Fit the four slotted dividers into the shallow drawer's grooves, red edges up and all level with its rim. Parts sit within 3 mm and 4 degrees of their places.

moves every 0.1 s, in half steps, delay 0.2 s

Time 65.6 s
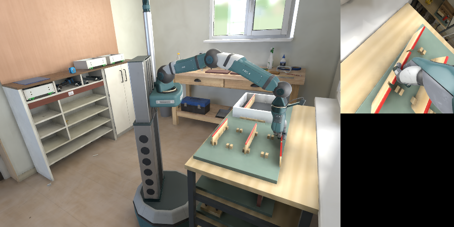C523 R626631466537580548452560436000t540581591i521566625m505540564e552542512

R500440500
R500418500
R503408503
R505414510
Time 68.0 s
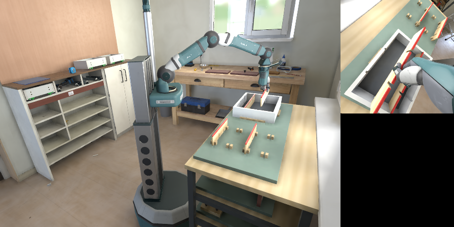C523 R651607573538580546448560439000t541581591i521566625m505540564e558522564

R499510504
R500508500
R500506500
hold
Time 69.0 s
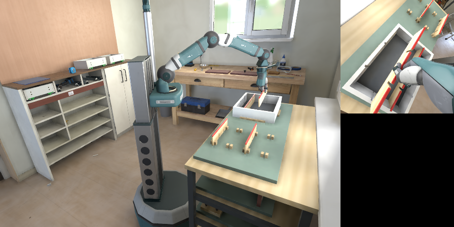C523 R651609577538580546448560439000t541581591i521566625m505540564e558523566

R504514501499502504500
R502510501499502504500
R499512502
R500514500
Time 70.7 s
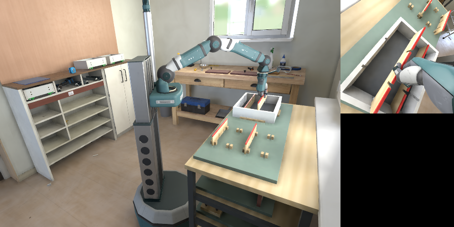C523 R651619577536582545445557439000t541581591i521566625m505540564e562529567

hold
R501508498
R501518498
R501526498
R501530498
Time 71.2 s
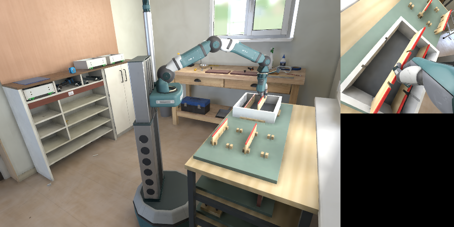C523 R651620577536582545445558439000t541581591i521566625m505540564e563530567

R501532498
R500530500
R500524500
R500516500
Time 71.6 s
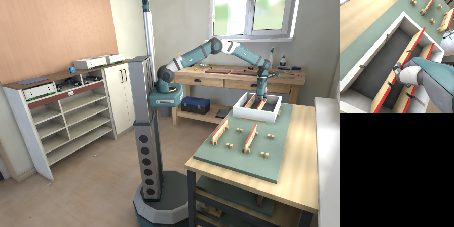C523 R651626577535582545445557439000t540581591i521566625m505540564e564533567

R500508500
hold
hold
Rt513484515i500499501
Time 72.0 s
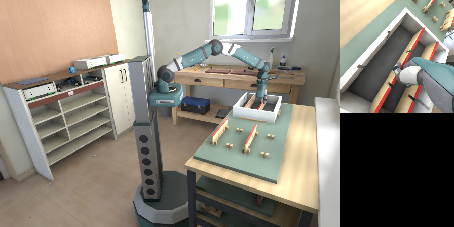C523 R651629577536582545445557439000t541581591i521565625m505540564e565534567

Rt519469521i499499501
Rt520468520
Rt523463510i499500500
Rt521477500i500501499
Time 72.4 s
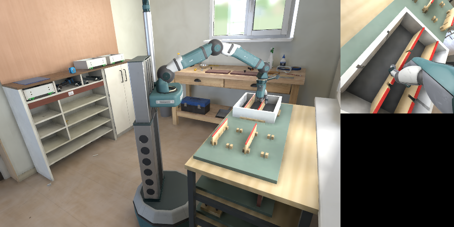C523 R651630577536582545445557439000t553563606i521564626m505540564e565534567

Rt514489498i501501499
Rt506499498i502502499
R501500498500500500500t500503499i502502499
Ri502501500
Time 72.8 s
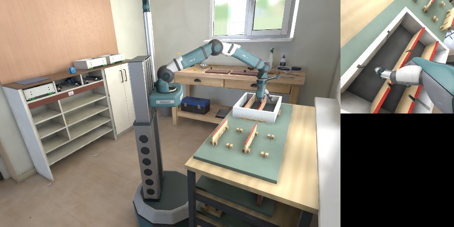C523 R651630577536582545445557439001t575536610i520564625m505540564e565534567

hold
Ri501500502
R503500499i499499502
R503498499i498498501
R503486499i498497500
R503470499i498497499
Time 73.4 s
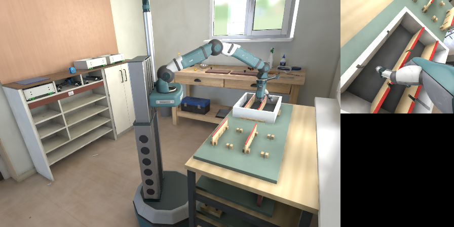C523 R651630577536582545445557440000t575539609i522566626m505540564e565534567

R501444498i499497498
R498428493i501500498
R491434476i503503499
R479454454t498501502
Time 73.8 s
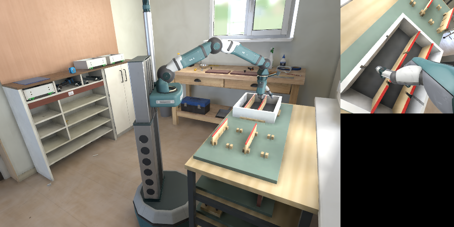C523 R652622577536582545445558440000t575539609i519562625m505540564e564531567

R464476422500500500500t495502503i501502501
R449490394501498498500t493503503i499500501
R432498376
R418500372t496502501
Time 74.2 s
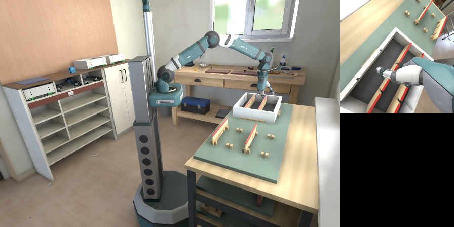C523 R646613565536581545445558440000t572540611i522566625m505540564e559522562

R411500376500498500500
R407500383
R402500392501498498500
R397500401
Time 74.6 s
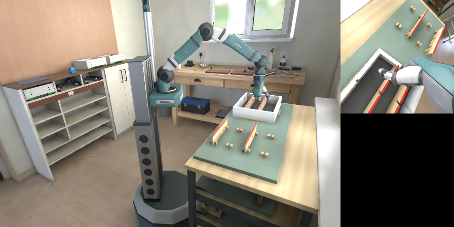C523 R629613538537581547447559439000t567542613i521565625m505540564e548511551

R392500410
R390500417
R389500426500498500500
R386500435
